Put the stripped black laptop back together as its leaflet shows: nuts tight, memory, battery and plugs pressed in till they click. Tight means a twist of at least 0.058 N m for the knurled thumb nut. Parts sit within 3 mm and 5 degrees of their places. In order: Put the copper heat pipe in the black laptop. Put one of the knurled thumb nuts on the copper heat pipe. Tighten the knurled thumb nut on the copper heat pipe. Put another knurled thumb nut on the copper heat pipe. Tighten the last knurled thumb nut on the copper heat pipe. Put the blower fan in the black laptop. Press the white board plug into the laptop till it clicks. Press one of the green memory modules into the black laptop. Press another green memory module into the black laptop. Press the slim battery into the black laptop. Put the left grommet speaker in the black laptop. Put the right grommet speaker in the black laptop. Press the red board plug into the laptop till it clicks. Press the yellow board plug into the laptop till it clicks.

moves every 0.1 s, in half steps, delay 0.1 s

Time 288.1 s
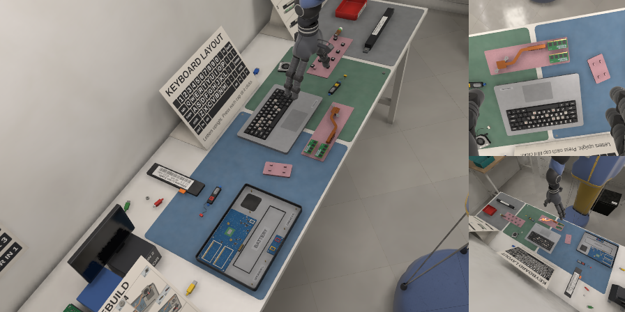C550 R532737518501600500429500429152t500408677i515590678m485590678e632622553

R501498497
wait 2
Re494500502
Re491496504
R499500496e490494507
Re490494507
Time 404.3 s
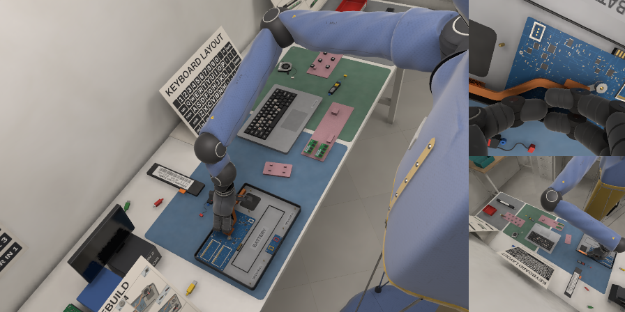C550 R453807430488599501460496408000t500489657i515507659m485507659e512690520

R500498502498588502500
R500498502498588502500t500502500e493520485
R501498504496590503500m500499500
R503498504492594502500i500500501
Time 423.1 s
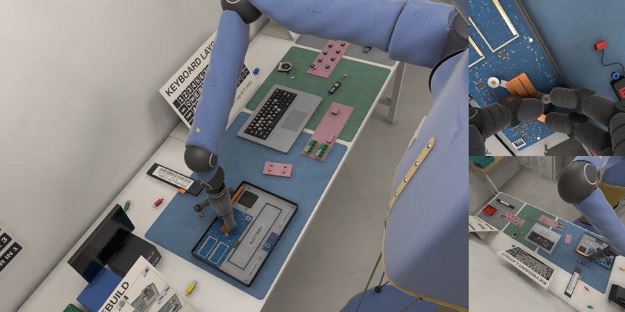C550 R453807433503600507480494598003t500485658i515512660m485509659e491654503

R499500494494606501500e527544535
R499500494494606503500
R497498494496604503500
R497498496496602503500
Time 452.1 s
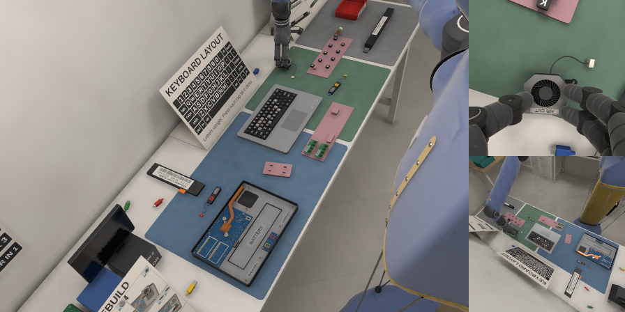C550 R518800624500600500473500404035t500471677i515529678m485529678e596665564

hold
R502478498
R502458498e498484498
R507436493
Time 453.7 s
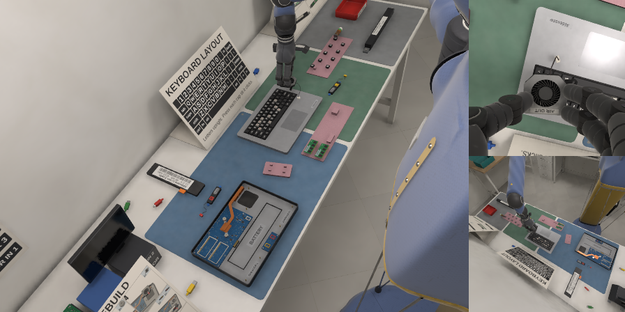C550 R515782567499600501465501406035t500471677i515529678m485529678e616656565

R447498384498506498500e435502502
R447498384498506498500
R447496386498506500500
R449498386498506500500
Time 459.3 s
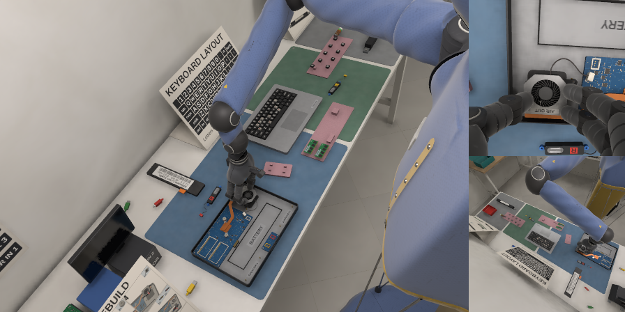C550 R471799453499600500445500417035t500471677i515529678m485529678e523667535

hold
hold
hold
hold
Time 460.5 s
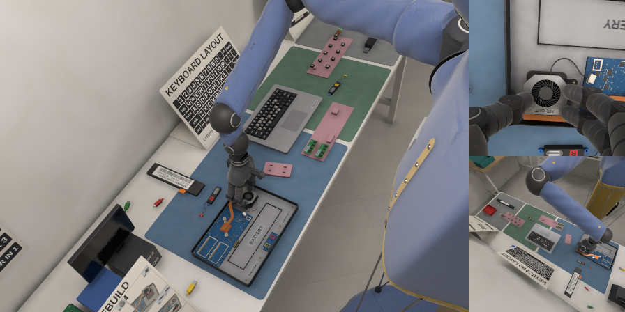C550 R471802452499600500445500416035t500472676i515530678m485530678e523669535

hold
R502500498
hold
hold
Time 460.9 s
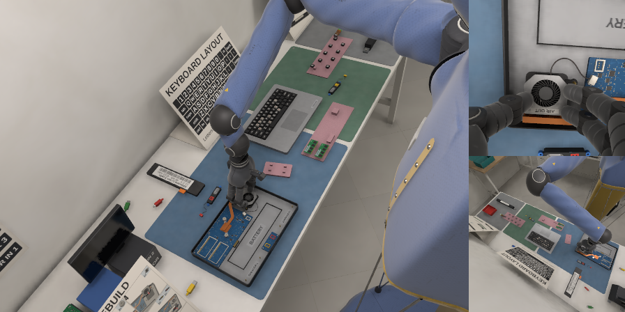C550 R471803452499600500445499416035t500472676i515530678m485529678e523670535

R502498498500500500500
hold
hold
hold
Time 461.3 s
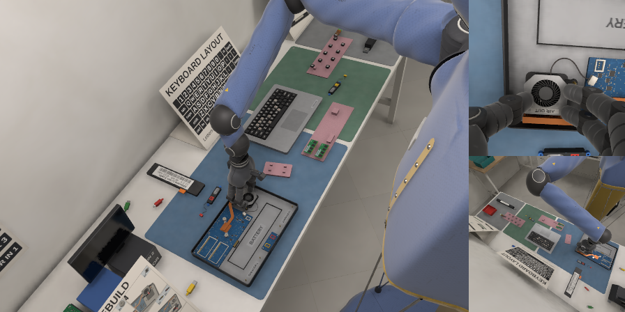C550 R471803452499600500445499416035t500472676i515529678m485529678e523670535

hold
Rt500514496i500488497m500489497
Rt500502499i500497499m500497499
Rt500494500i500503500m500503500
Rt500493500i500504500m500504500
Rt500493500i500505500m500505500
Rt500497500i500503500m500503500
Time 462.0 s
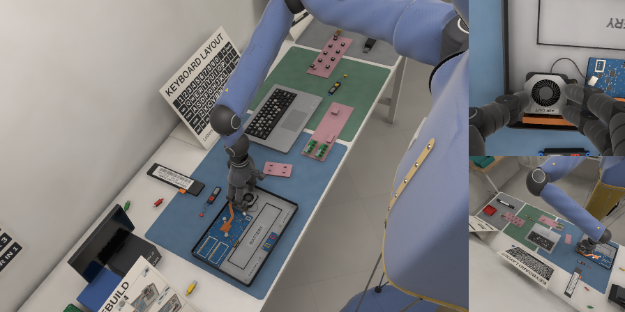C550 R471803453499600500445499416045t500465676i515533678m485533678e523670535

Ri500501500m500501500
R500496498
R500490498
R502482498
R502476498
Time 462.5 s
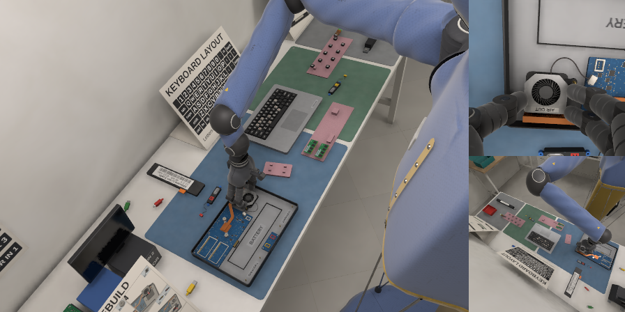C550 R471801453499600500445499416047t500465676i515534678m485534678e523669535

R500474498
R500482498
R502492498
hold
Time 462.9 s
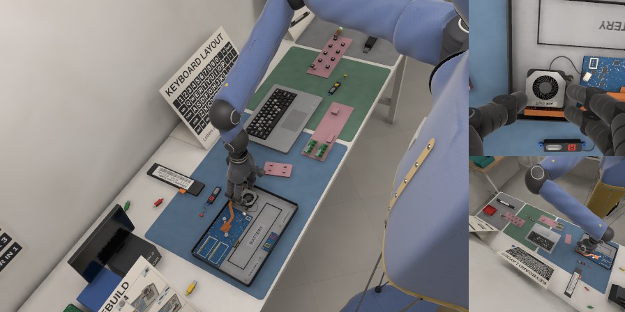C550 R471798452499600500445499416047t500465676i515534678m485534678e523667536

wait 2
Rt500492503i500508502m500508502
Rt500474506i500526505m500526505
Rt500455503i500539503m500539503
Rt500454497i500547497m500547497
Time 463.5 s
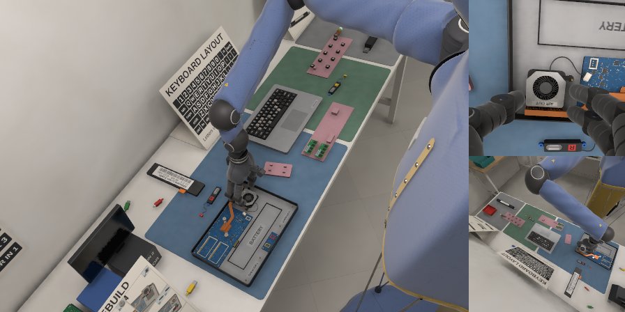C550 R471798452499600500445499416065t500455680i515543681m485543681e523667536

Rt500471495m500533495
Rt500485496i500519496m500519496
Rt500492497
hold
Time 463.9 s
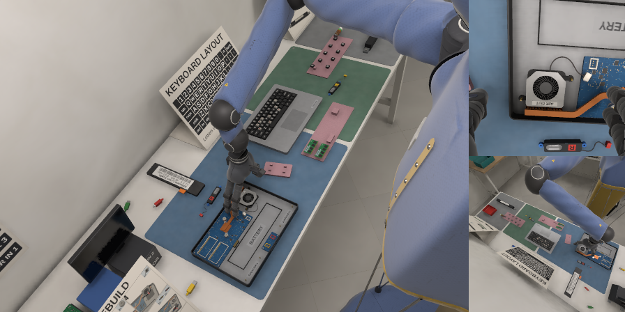C550 R471798452499600500445499416152t500410677i515590678m485589678e523667536

Rt500502499i500501498m500500498
Rt500506502i500493502m500492502
Rt500527508i500478506m500478506
Rt500527508i500478506m500478506
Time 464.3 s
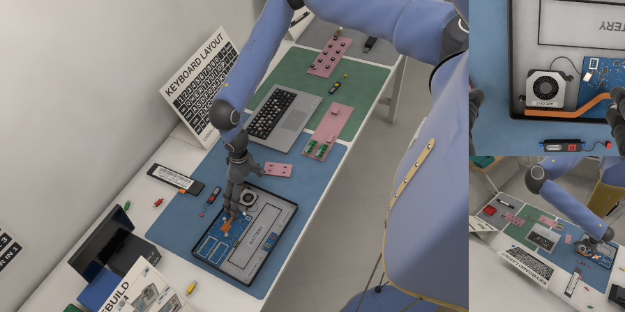C550 R471798452499600500445499416152t500410677i515589678m485588678e523667536

Rt500527507i500478505m500478505
Rt500528504i500478503m500478503
Rt500528502i500478502m500478502
Rt500524500i500478500m500478500
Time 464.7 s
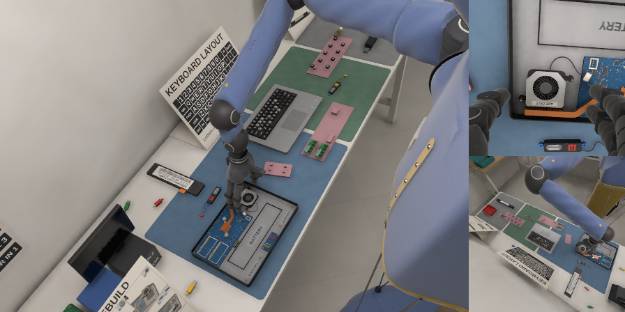C550 R471798452499600500445499416088t500448686i515558685m485558685e523667536

Rt500516498i500478499m500478499
Rt500512497i500478498m500478498
Rt500511496i500479496m500479496
Rt500512496i500481496m500481496
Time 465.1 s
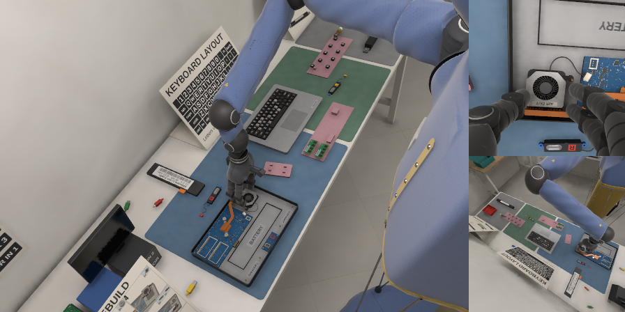C550 R471798452499600500445499416039t500470684i515532684m485531684e523667536

Rt500512495i500486496m500486496
R502498498500498500500t500495494i500508495m500508495
R498498490500486500500t500485488i500516479m500517479
R496496480500472502500t500484482e486492489
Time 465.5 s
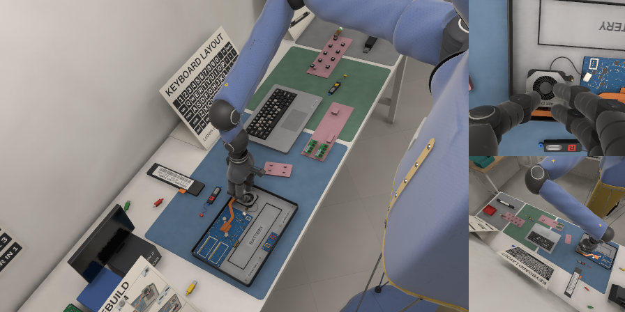C550 R471798452499600500447499415021t500477678i515521678m485520678e523667535

R494498469502456502500t500490483i500509486m500510486
R492502459502442502500t500500489i500497496m500497496
R491510453503434504500i500487499m500487499
R491514453501432504500t500504498e468502472
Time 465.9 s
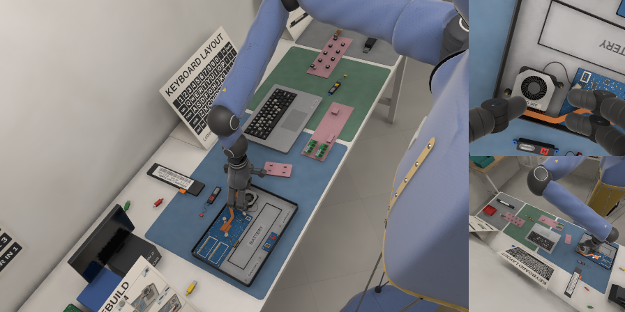C550 R469798445498600500482500402040t500468660i515530661m485530661e516666530

R492520459501438504500t500506500i500494500m500494500e473502477
R493520465501446504500t500509500i500496500m500496500
R497516474500460502500t500501499i500499499m500499499
R496510480500474502500t500505497i500493497m500493497
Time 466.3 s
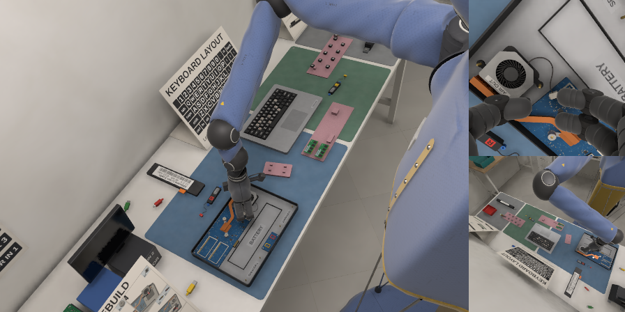C550 R467803437496600499527500404023t500475659i515520660m485520660e510667525

R498504490500486502500t500504500i500499500m500499500
hold
Rt500504501
Rt500504498i500496499m500496499
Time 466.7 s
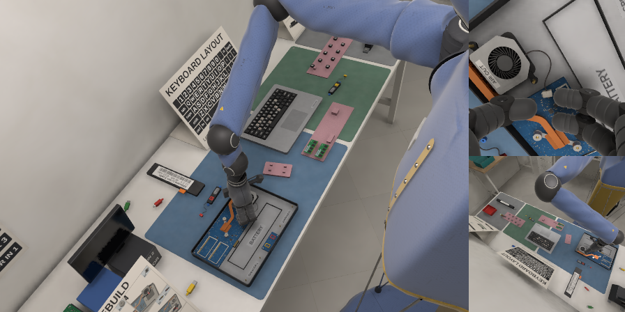C550 R466804436495600499536501407017t500478658i515517660m485517659e510667524

R501498496t500499500i500499500m500499500
Rt500500501i500501500m500501500
Rm500502501
hold
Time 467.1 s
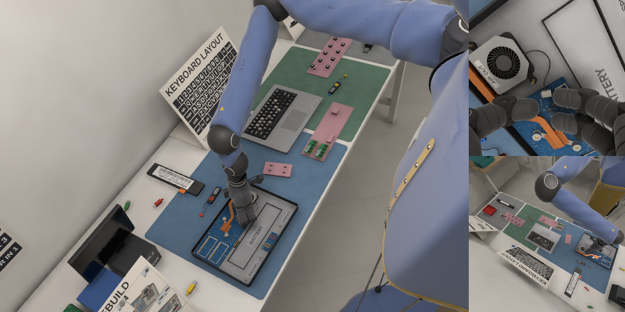C550 R467804435495600499535500406015t500480659i515518660m485518660e510667524

Rt500501500
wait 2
R502504498
R500512498
R500514498
R502510498
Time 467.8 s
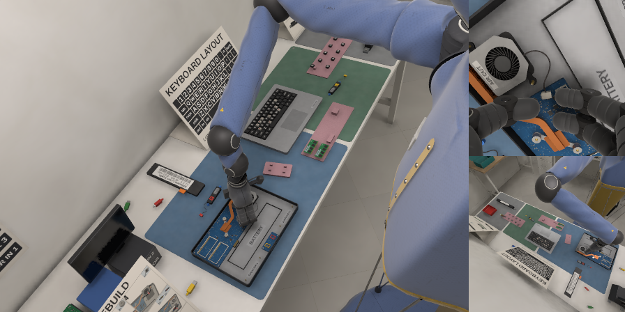C550 R466806435495600499535500406015t500481659i515518660m485518660e509669523

hold
hold
hold
Rt500505500i500495500m500495500
hold
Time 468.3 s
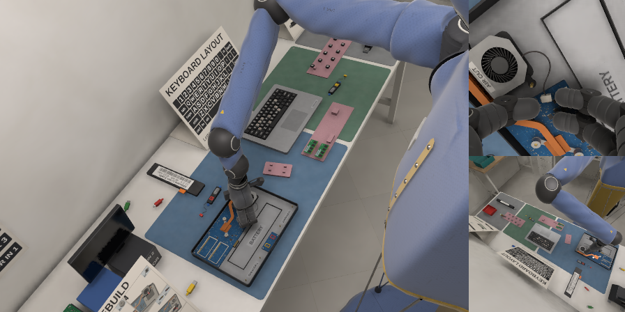C550 R467808435495600499535500406015t500481659i515518660m485518660e510670523

Rt500505500i500495500m500495500
Rt500504500i500495500m500495500
Rt500503500i500495500m500495500
Rt500499500i500500499m500495500
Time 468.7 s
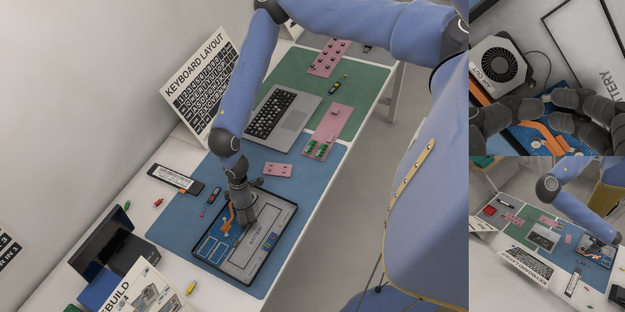C550 R467808435495600499535500406004t500486659i515513661m485511660e510670523

Rt500501498i500498498m500500499
Rt500503498i500497498m500500499
Rt500504498m500500499
Ri500496499m500498499
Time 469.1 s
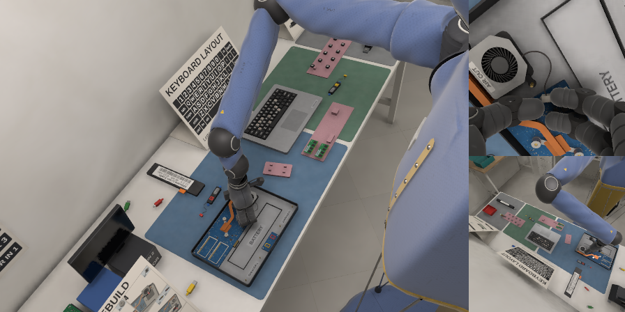C550 R467808435495600499535500406003t500486659i515513660m485509660e510670523

R502494498500498500500
R501490496500496500500i500495498
R505490493500488500500
R508492486500476500500t500504498
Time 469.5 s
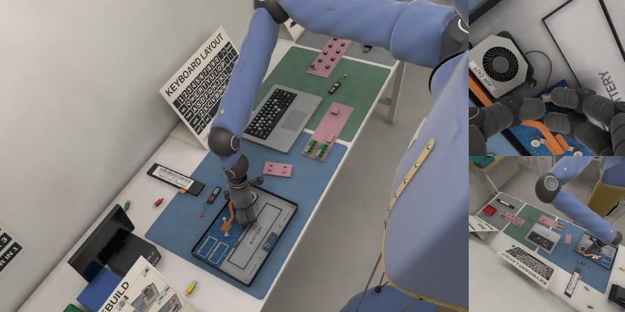C550 R467807435495600498537500407001t500486659i515513661m485508659e510669524

R511496484500470500500e493490493
R511498484500468500500
R511498484500468500500
R511496486500468500500
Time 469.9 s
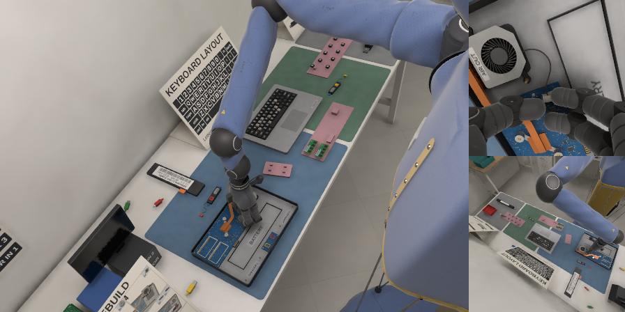C550 R469806432496600497558500419001t500487659i515514661m485508659e508667522

R508496490500476500500
hold
R501498496i500494497
hold
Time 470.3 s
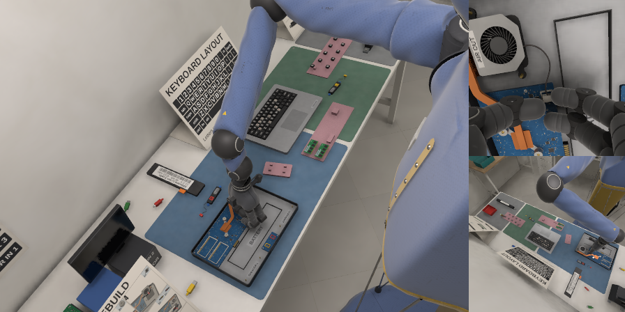C550 R470806431496600496569500427001t500487659i515514661m485508659e507666522

hold
hold
R502500498502498500500
R502502498502494500500
R502502498
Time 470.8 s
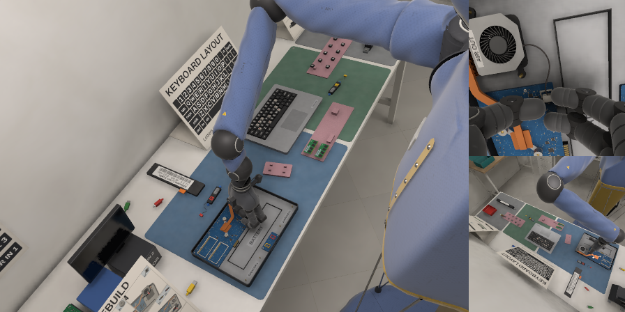C550 R470806430496600497569500428001t500487659i515514661m485508659e507666521

R502502498
R500504498
R502504498
hold
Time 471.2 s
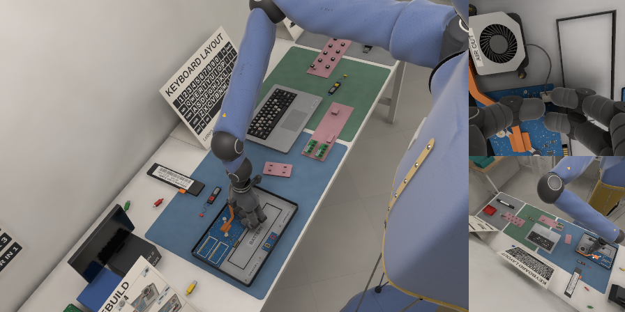C550 R470807431496600497570500429001t500486659i515513661m485508659e507667521

hold
Rt500506497i500492496m500497499
Rt500510495i500488494m500494497
R502504498t500512493i500487493m500493496
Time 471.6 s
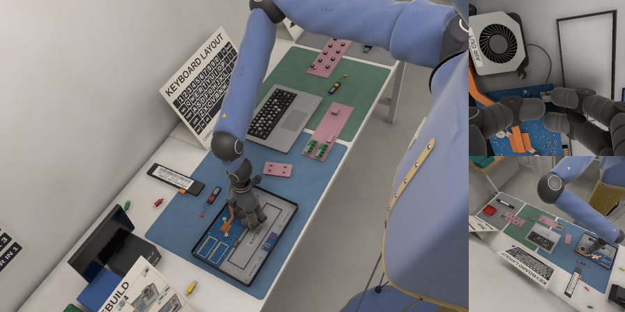C550 R470807431496600497570500429000t500487659i515513661m485505658e507667521

R502508498
R504510497
R504512497i500486493
R503512495m500499500
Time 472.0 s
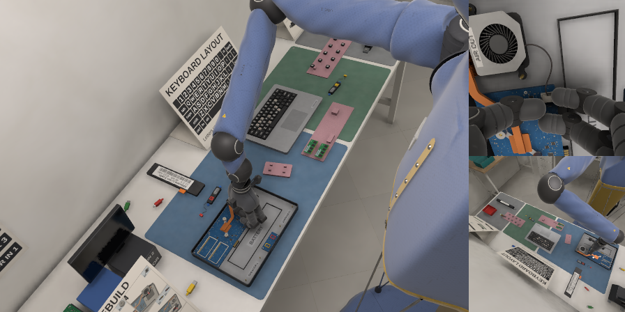C550 R470808431496600497570500429000t500487658i515514660m485501656e507667521

R503514495
R503516495
hold
R503510495
R504504497
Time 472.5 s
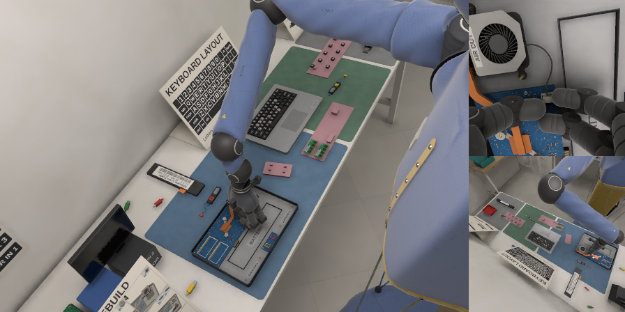C550 R470808431497600497570500429000t500487658i515514659m485501656e506668521

R504500497
R503496495
R503494495
R503492495
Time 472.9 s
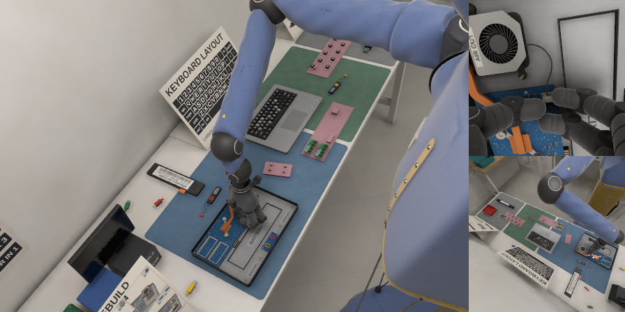C550 R470808431497600497570500429000t500487659i515514661m485501656e507667521

Rt500513492m500498499
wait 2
Rt500507496i500493497
Rt500499500i500499500m500501500
Rt500498500i500501500m500502500
Rt500497499i500503499m500503500
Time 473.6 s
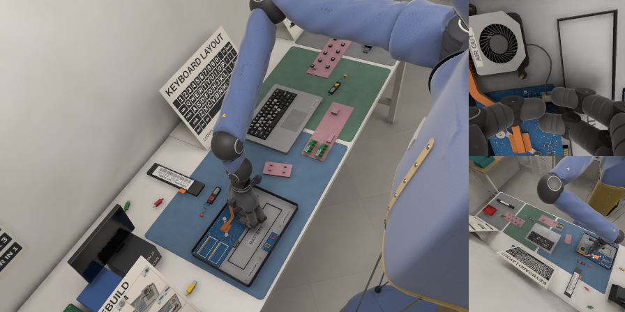C550 R470807431496600497570500429000t500487660i515513662m485501656e507667521

R502496498t500496499i500505500m500504500
Rt500494499i500508499m500512501
Ri500503500m500512503
Rt500498499i500501499m500511503
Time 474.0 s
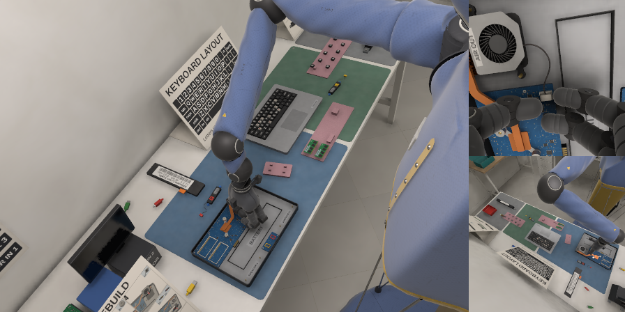C550 R470807430496600497570500429007t500482659i515517661m485506656e507667521

hold
hold
R502496498m500502501
R502492498e500492502
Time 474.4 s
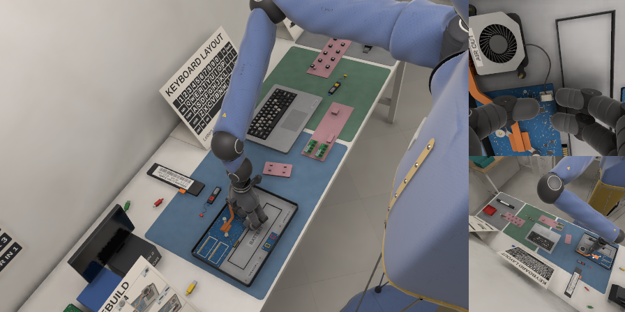C550 R470807430496600497570500429015t500480658i515519660m485517659e507667521

R500486498
R500480498
R502482498
hold
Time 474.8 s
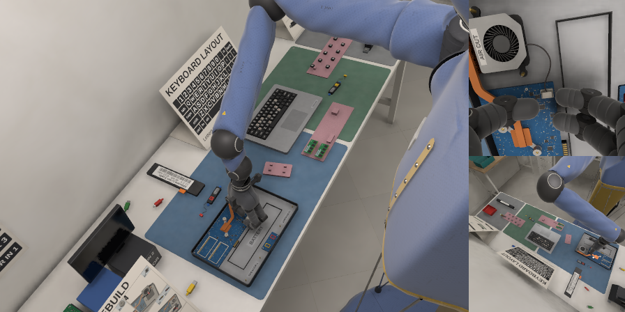C550 R470804431496600497570500429015t500480658i515519660m485518660e507664521

hold
hold
R502486498502500498500
R502474498503500495500
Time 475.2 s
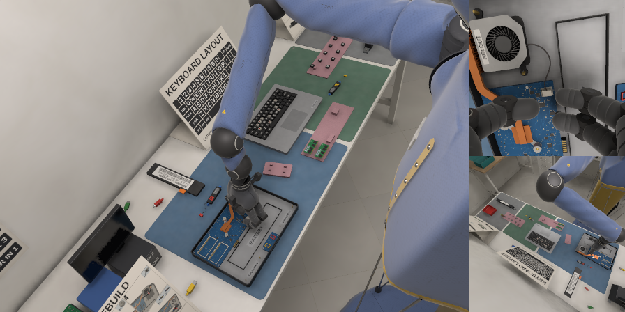C550 R470804431497600497570500429015t500480658i515519660m485518660e507664521

R499470496505500495500
R499474496506500497500
R500482498504500497500
hold
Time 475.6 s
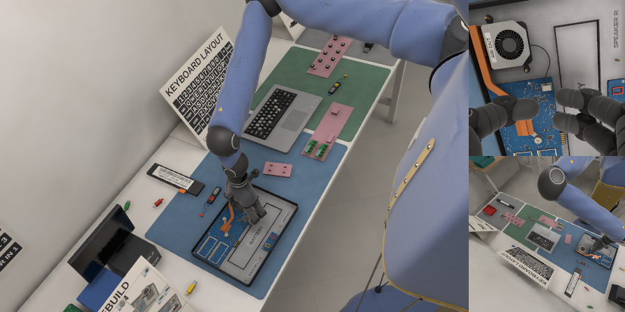C550 R470798431500600500570500429015t500480658i515519660m485518660e504660519

R502498498
hold
hold
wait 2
R499498496
